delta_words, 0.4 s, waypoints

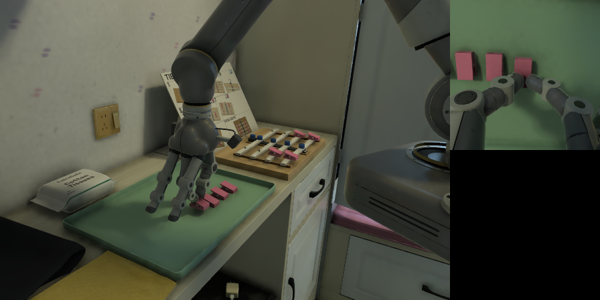R -55 363 711, 0 100 0, -51 0 -86, 1, tips 0 -13 176, 30 120 161, 0 11 178, -30 116 164. Base. Camera 418, 1 34 94, 100 -2 0

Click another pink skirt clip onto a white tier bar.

R right 23 up 53 away 42 tipaway 0 close 1t500505498i500487508m500493497r500498502 B500500500
